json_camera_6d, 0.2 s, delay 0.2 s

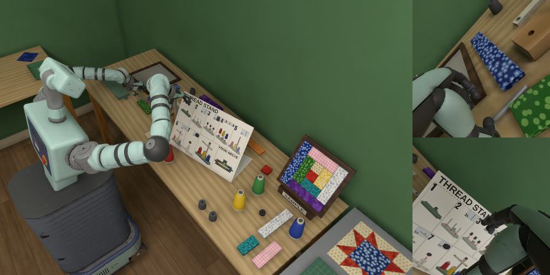R -124 -138 1440, -1 69 72, 78 -45 43, 81, tips 13 -10 103, 18 89 104, 3 90 105. L -405 -269 1976, -1 69 72, -73 49 -47, 20, tips 13 -17 90, 14 -62 91, 5 -37 62. Base. Camera 1287, 1 -69 -72
{"right": {"position": [-0.124, -0.138, 1.440], "rotation": [-0.624, -0.568, 0.536, 0.781, -0.449, 0.434], "gripper": 0.081, "thumb": [0.013, -0.010, 0.103], "index": [0.018, 0.089, 0.104], "middle": [0.003, 0.090, 0.105]}, "left": {"position": [-0.405, -0.269, 1.976], "rotation": [0.680, 0.534, -0.502, -0.733, 0.487, -0.475], "gripper": 0.020, "thumb": [0.013, -0.017, 0.090], "index": [0.014, -0.062, 0.091], "middle": [0.005, -0.037, 0.062]}, "base": [0.000, 0.000, 0.000]}

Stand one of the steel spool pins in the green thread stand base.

{"right": {"position": [-0.124, -0.138, 1.440], "rotation": [-0.624, -0.568, 0.537, 0.781, -0.449, 0.434], "gripper": 0.081, "thumb": [0.013, -0.010, 0.103], "index": [0.018, 0.089, 0.104], "middle": [0.003, 0.090, 0.105]}, "left": {"position": [-0.405, -0.261, 1.987], "rotation": [0.699, 0.521, -0.490, -0.715, 0.500, -0.488], "gripper": 0.013, "thumb": [0.014, -0.022, 0.090], "index": [0.015, -0.057, 0.091], "middle": [0.005, -0.037, 0.062]}, "base": [0.000, 0.000, 0.000]}
